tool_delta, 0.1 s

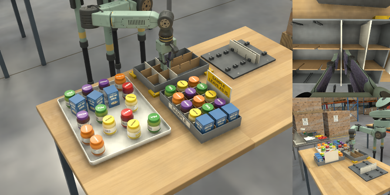R 59 951 1405, 0 100 -1, -85 0 -53, 14. Base. Camera 1009, -3 63 78, 100 4 0

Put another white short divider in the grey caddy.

R501496471 B500500500
